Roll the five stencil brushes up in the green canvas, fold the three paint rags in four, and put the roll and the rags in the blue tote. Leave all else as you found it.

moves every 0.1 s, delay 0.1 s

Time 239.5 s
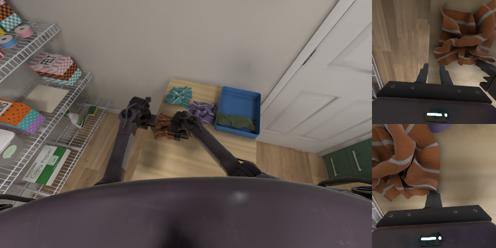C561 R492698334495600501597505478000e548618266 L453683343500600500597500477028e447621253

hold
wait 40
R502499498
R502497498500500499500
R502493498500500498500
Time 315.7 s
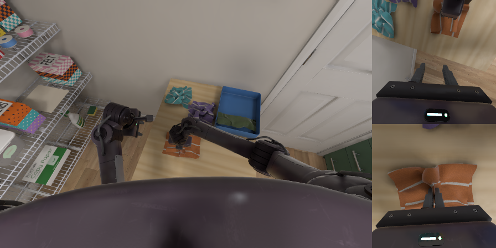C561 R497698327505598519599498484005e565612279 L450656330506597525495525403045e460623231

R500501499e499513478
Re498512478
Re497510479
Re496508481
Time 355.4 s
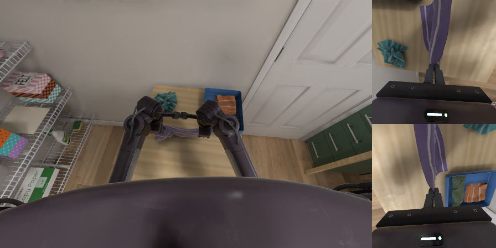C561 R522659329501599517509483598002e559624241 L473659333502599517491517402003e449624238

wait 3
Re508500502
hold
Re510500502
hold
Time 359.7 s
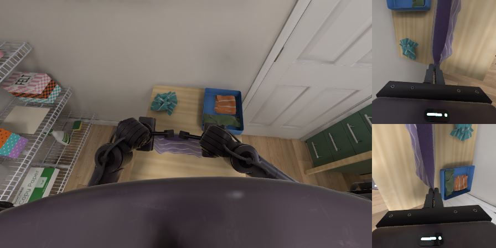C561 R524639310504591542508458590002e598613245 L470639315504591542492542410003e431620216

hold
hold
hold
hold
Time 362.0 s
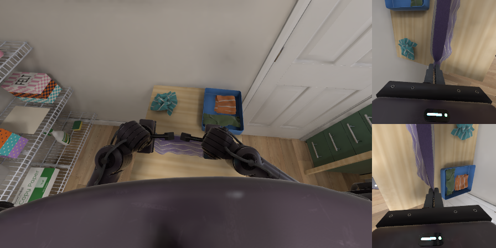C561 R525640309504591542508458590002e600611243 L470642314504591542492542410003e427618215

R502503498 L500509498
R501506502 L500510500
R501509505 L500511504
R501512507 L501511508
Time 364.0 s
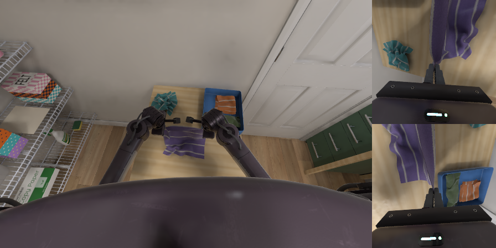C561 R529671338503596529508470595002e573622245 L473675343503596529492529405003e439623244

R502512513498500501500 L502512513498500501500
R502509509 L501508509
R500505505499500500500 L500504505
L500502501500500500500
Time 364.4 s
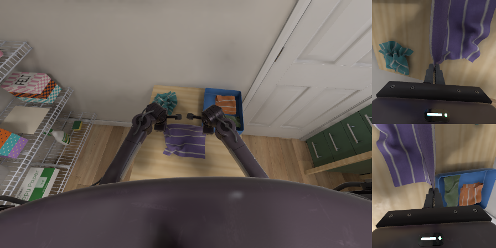C561 R529676343502596527508473596002e569623248 L473680348502596526492526404003e440622249

hold
hold
hold
hold
R500501497 L499500497
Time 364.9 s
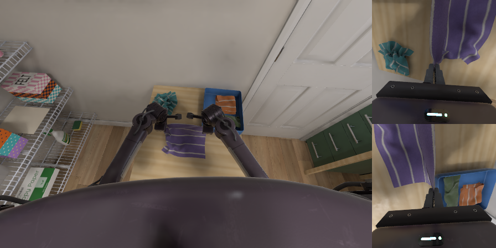C561 R529676343502596526508474596002e569623248 L474680349502596526492526404003e440622250

R500503494 L498502494499500500500
R499506489499500500500 L497504490
R499508486 L497505488499500500500
R499508485499500500500 L497506486
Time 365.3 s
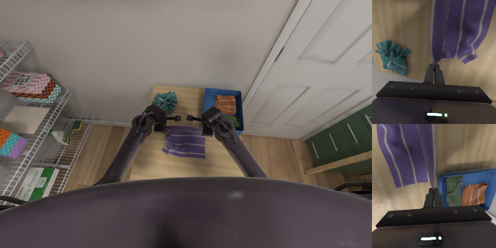C561 R529679340502597525509475596002e571623246 L473682345502597525492525404003e440622247

R499508484499500500500 L497507486499500500500
R498509483499500500500 L497508485e500502489
R498510482499500500500 L498508484499500500500
R499511480 L499509482
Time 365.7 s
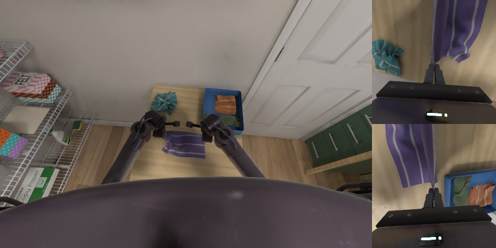C561 R528684332502597524509476597002e573622242 L472686338502597523492523403003e439623242

R499512481499500500500 L499510483
R498513482 L498511483499500500500
R498513483499500500500 L498512484
R498514483 L499513485499500500500
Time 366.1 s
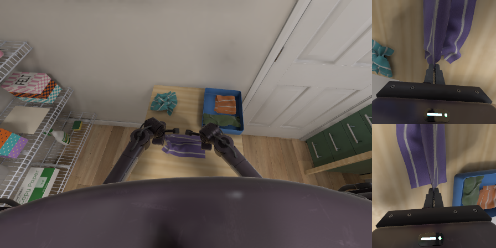C561 R527689324502597522509478597002e576622238 L471691331503597522492522403003e436623237

R499515483499500500500 L499513485499500501500
R499515485499500500500 L498513486499500501500
R499515487 L499513488499500500500
R499516489 L499513490
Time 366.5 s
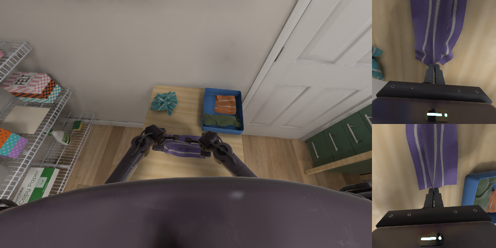C561 R527696319502598521509478597002e579621237 L471697327502598521492521403003e434623235

R500516490 L499513491
R500513493 L499511494
R500510496 L500508497
R500508498 L500506498
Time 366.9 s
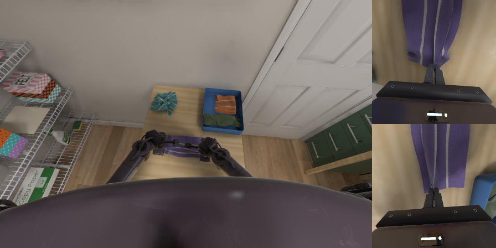C561 R527702316502598521509479597002e579621237 L470702324502598521492521403003e433622234

R499507499 L500506499
R500505500 L500504499
R500503500 L500502499
hold
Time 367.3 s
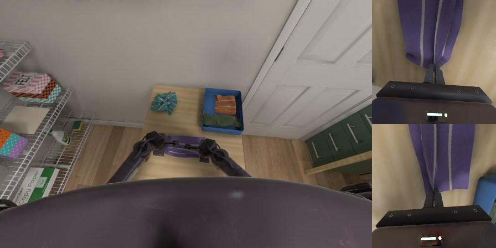C561 R527704316502598521509479597002e579621237 L470704324502598521492521403003e433622235

hold
hold
R500499498500500500540 L500500498500500500540
R500499497500500500540 L500500497500500500540
R500499496500500500540 L499500496500500500540
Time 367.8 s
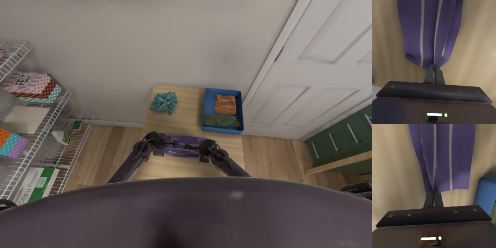C561 R527704316502598521509479597002e579621237 L470704323502598521492521403009e433622234

R500500495500500500540 L499500495500500500539
R500500495500500500540 L499499495
R499499495500500500528 L500499495
R499499496 L500499496
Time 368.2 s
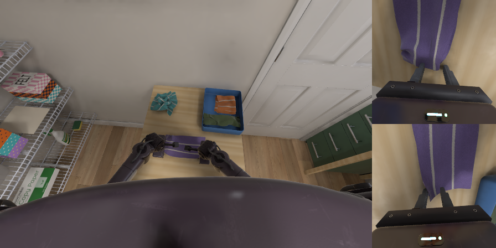C561 R527704314502598521509479597045e580621236 L470704321502598521492521403048e432622233

R500499497 L499499497
hold
hold
R500500499 L500500499
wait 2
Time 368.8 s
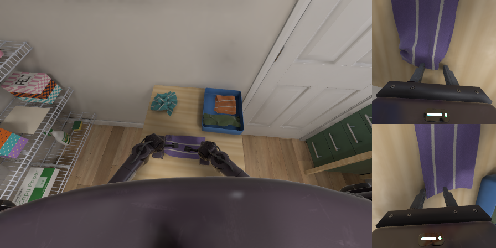C561 R527704313502598521509479597045e580621236 L470704321502598521492521403048e432622232

hold
R499496499500501500539 L500496499
R499492499 L500492498
R499488499500502501500 L499489498
R499486499500503501500 L498487498
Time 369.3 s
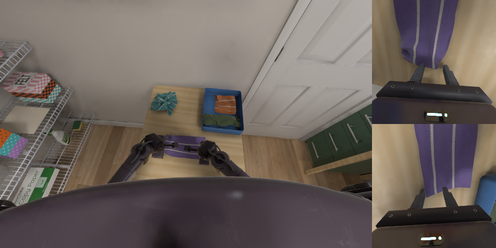C561 R526701313502598521511479597062e580621235 L470700321502598521492521403048e431622231

R498487499500504501500 L498487498
R497490499500505501500 L498489498
R497493499500506501500 L498492499
R496494500500506501500 L498494500
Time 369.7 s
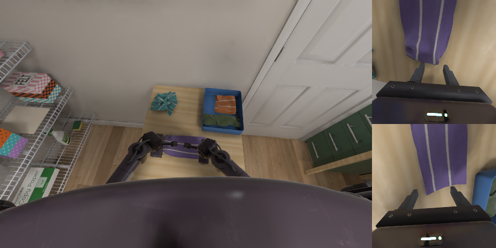C561 R525697313502598521519479596084e580621234 L469696320502598521492521403048e431622229

R495495501501508502500 L498495500
R495496501501510502500 L497495500
R494496501500511502500 L497495501
R493496502500512503500 L497495501
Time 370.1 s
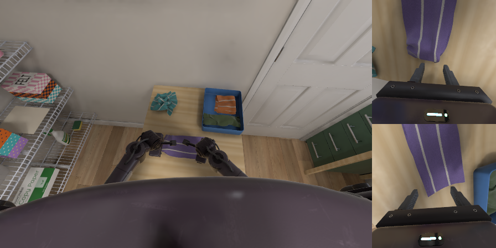C561 R522695314502598521534480592084e578621234 L467694321502598521492521403048e432622229

R492496502501513503500 L496496501499500500500
R492496502501514503500 L496496501
R491496503501515503500 L496496501
R491496504501516503500 L496495501499500500500
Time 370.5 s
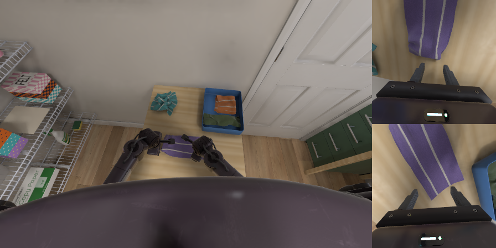C561 R519694315502598521552481583084e574622235 L466693322502598520492520402048e433622228

R491496504501517504500 L495496501
R490497503500517504500 L495496502
R489497503500517504500 L495496502499500501500
R489497504501518504500 L495497502
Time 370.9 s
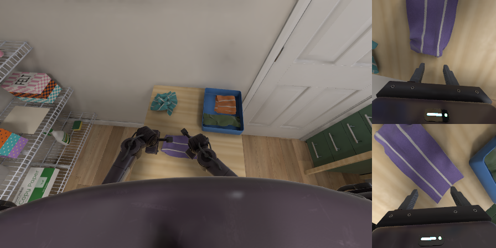C561 R514692318502598521575485564084e569623237 L463691323502598518492518402048e434622229

R490497504501518504500e485502504 L496497502
R490497503501517504500e484501504 L496497501499500500500
R490497503501517504500 L495496502
R490497504501517504500 L495497502
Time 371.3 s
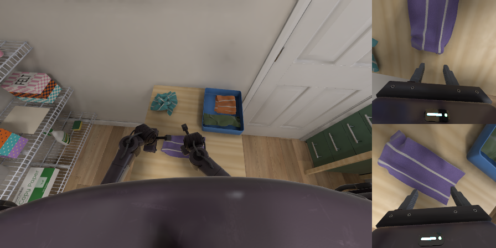C561 R510692319502598522589488544084e563624239 L461690324502599517492517402048e436623230

R491497504501517503500 L496497502499500500500
R491498504501516503500 L496497501
R491498503500515504500 L497498501
R492498503500514504500 L497498501499500500500
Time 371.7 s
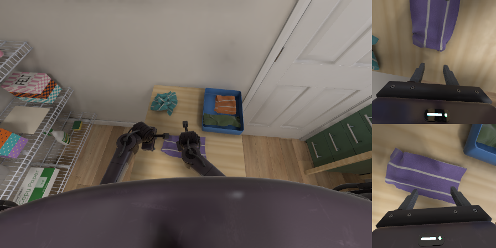C561 R505691321502598522598494518084e557624241 L459690325502599516492516402048e437623230

R493498503501513503500 L496497501
R494498503501512502500 L497498501
R494498502500511502500 L498498501
R494498501500509503500 L498498501
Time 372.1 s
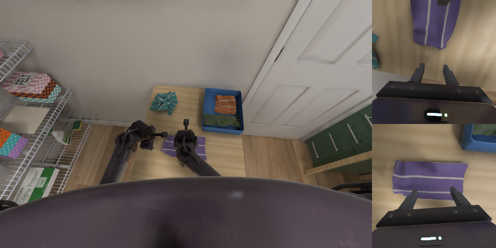C561 R502690323502597522600498500084e553623242 L458689326502599515492515401048e438623231

R496499501501508502500 L498498501499500501500
R498499500501507501500
R498499500500504501500 L500499500500500500500
R499499500500502501500
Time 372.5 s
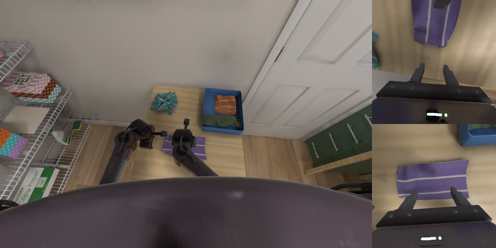C561 R501690323502597523600499492084e550623243 L457689326501599514492514401048e439623232

R500499500
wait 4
L501499499
hold
hold
R500502500 L500495501
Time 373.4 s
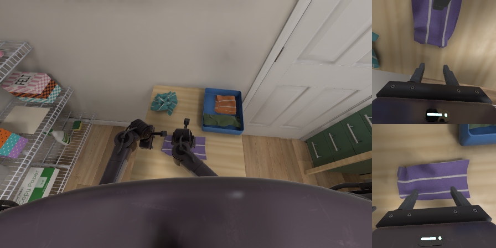C561 R501690323502597523600500491084e550623243 L457688326501599514492514401048e439623232

R500504501 L499490502501499500500
R499507502 L497482504502498500500
R498509503 L495476505503497499500
R498512503 L494471507504497499500
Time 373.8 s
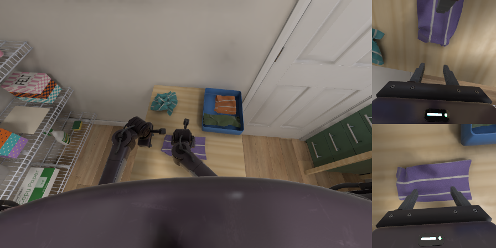C561 R500694325502597523600500491084e548623243 L455680328502598518495518402048e441623231

R498513503e498500505 L493469507504497499500
R498513504e499500507 L493468507504497499500
R499513504e498499507 L495470507504497499500
R499511503e498499506 L496473506504498500500
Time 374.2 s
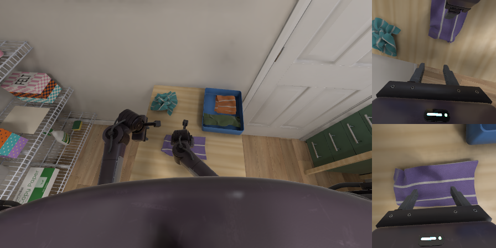C561 R499700327502597523600500491084e546622245 L452667332503597524500524403048e447624231

R499508502e500500505 L497477504503499500500
R500507501e501500505 L498480503503499500500
R501506500e501500504 L499482502503499500500
R501505501e501500504 L500484502502500500500
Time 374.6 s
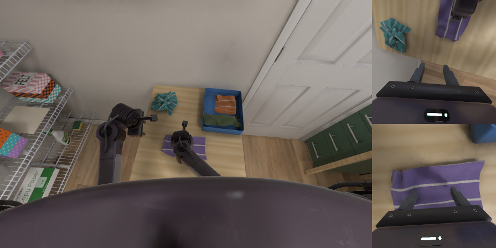C561 R499703328502597523600500491084e547622247 L451659333502596528501528404048e451624231

R500505501e501500505 L500484502502500500500
R500505501 L500484502503500500500
R501504500 L499486502503500500500
R501504500 L500487501502500500500
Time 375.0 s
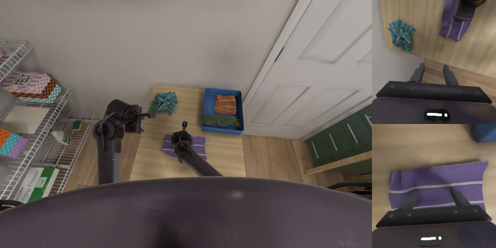C561 R499706328502597523600500491084e547622248 L451652335503595532501532405048e454623232

R500504500 L500487501502500500500
R500503500 L500490501502500500500
R501502499 L500492500
R501503499 L500494500501500500500
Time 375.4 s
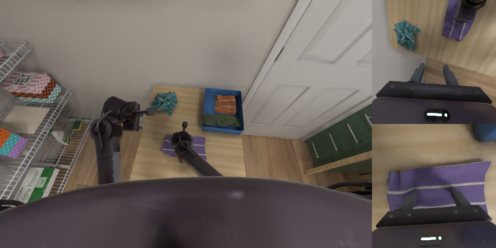C561 R498706329502597523600500491084e546622249 L450648335503594534501534406048e456623233

L501496500
Re502500503 L501498500
hold
hold
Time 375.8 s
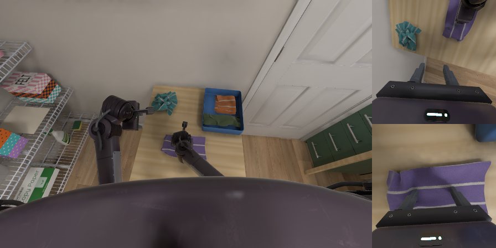C561 R498706329502597523600500491084e547622250 L450647336503594534501534406048e456623234

hold
R501503499500500500497
hold
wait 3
R501503499500500500497
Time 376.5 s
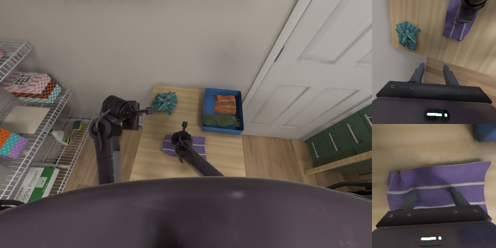C561 R498706329502597523600500491079e547622250 L450647336503594534501534406048e456623234

hold
R502503499500500500497
hold
R502503499500500500497
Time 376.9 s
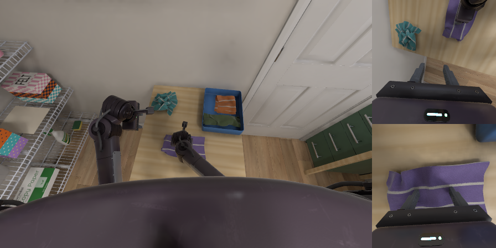C561 R498706329502597523600500491074e547622250 L451647336503594534501534406048e456623234

hold
R501503498500500500497
hold
R502503498500500500497
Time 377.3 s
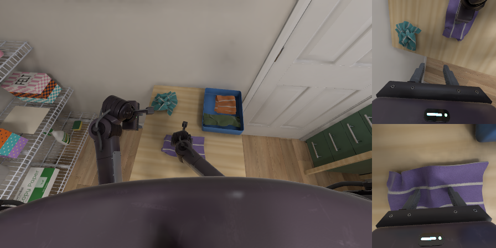C561 R498706329502597523600500491069e547622249 L450647336503594534501534406048e456623234

hold
R502503498500500500497
hold
R501503498500500500497
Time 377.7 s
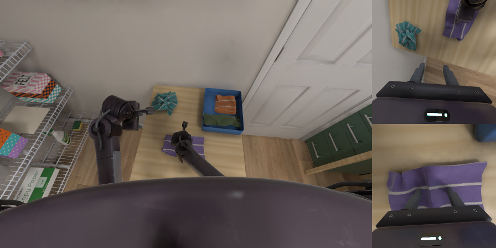C561 R498706329502597523600500491066e547622249 L451647336503594534501534406048e456623234

hold
R501503498500500500497
hold
R502503498500500500497
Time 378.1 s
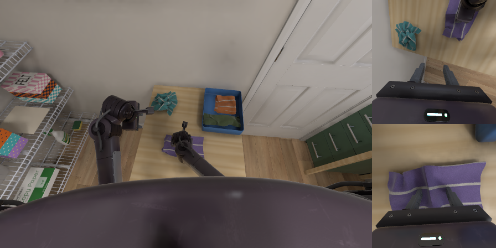C561 R498706329502597523600500491061e547622249 L451647336503594534501534406048e456623234

hold
R502503498499500500497
hold
R501503498500500500497
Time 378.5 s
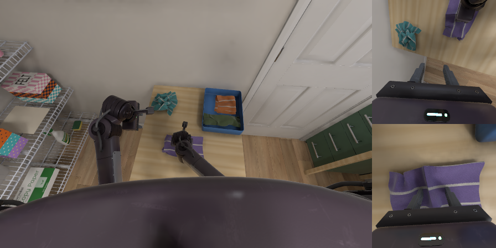C561 R498706329502597523600500491053e547622249 L451647336503594534501534406048e456623234

hold
R502503498500499500497
hold
R501503498500500500497
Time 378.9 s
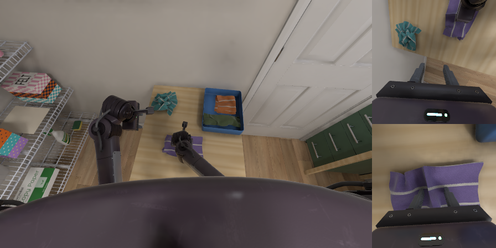C561 R498706329502597523600500491051e547622249 L451647336503594534501534406048e456623234

hold
R501503498500500500497
hold
R502503498499500500497
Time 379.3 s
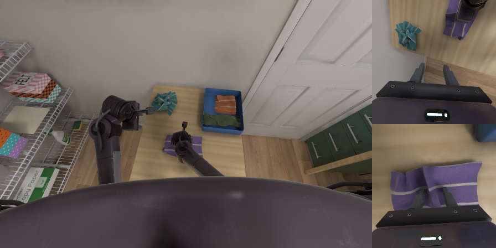C561 R498706329502597523600500491046e547622249 L450647336503594534501534406048e456623234

hold
R502503499500500500497
hold
R501503498500500500497
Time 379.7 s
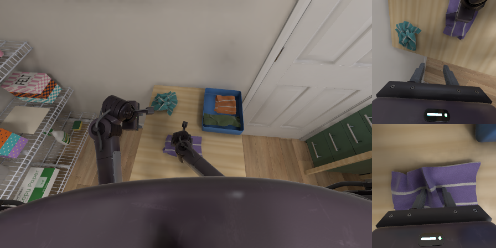C561 R498706329502597523600500491038e547622249 L451647336503594534501534406048e456623234

hold
R501503498500500500497
hold
R502503498500500500497
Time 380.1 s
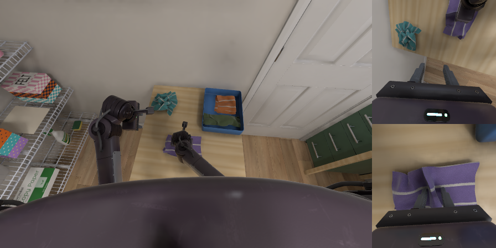C561 R498706329502597523600500491035e547622249 L451647336503594534501534406048e456623234

hold
R502503498500500500497
hold
R501503498499500500497
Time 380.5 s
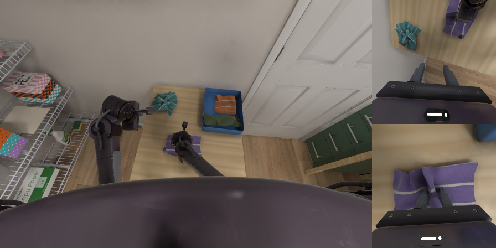C561 R498706329502597523600500491028e547622249 L450647336503594534501534406048e456623234

hold
R501503498500499500497
hold
R502503498500500500497
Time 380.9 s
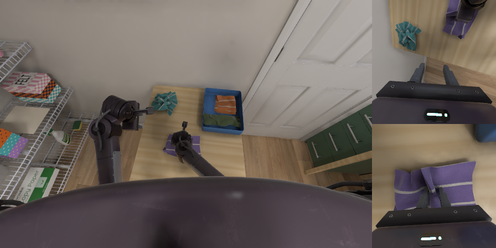C561 R498706329502597523600500491023e547622249 L450647336503594534501534406048e456623234

hold
R501503498500500500497
hold
R501503498499500500497
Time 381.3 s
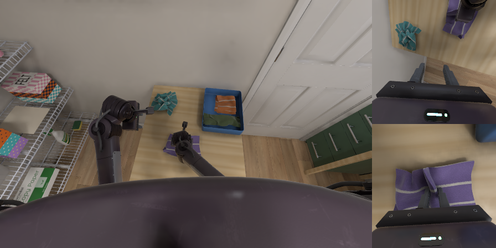C561 R498706329502597523600500491021e547622249 L450647336503594534501534406048e456623234

hold
R501503498500500500497
hold
R502503498500500500497
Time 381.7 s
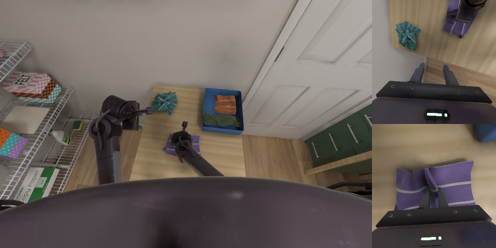C561 R498706329502597523600500491017e547622249 L451647336503594534501534406048e456623234

hold
R502503498500500500497
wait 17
R502502498
hold
hold
hold
hold
hold
hold
hold
hold
hold
R502501498
hold
R502501498499500499497
hold
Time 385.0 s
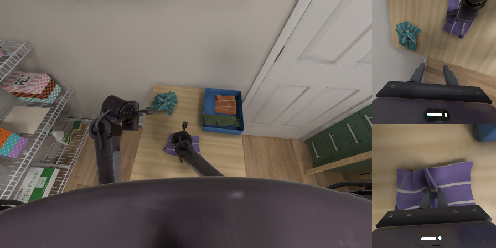C561 R498706329502597523600500491016e547622249 L451647335503594534501534406048e456623233

hold
hold
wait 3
R501501498500500500494
R501500498
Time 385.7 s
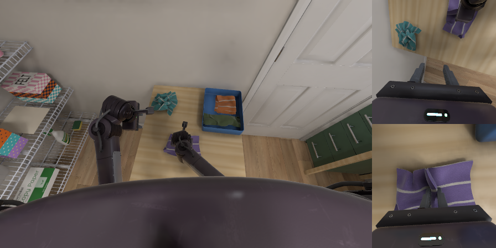C561 R498706329502597523600500491010e547622249 L451647335503594534501534406048e456623233

R502499499500500500497
R502499499
R501498499500500500497
R501497499
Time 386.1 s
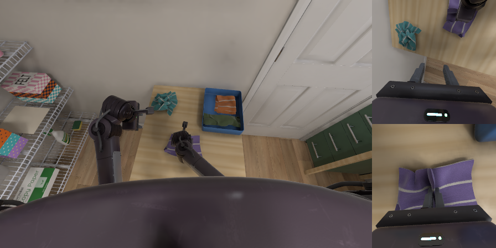C561 R499706329502597522600500491004e547622249 L451647335503594534501534406048e456623233

R501497499
R500497499
R500497499
R501496499
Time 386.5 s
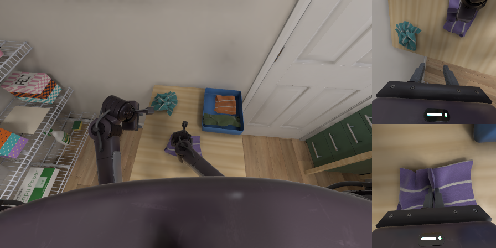C561 R498705329502597522600500491004e548622249 L451647335503594534501534406048e456623233

R501496499
hold
hold
R501499499
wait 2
R500497499
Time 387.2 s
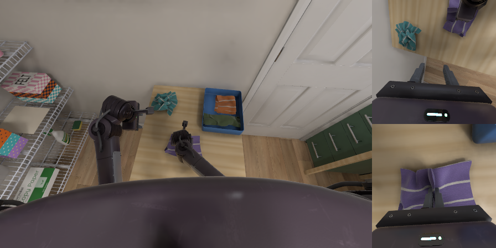C561 R499704328502597522600500491004e548622248 L451647335503594534501534406048e456623233

R500494499
R501490499
R501486499
R500482499
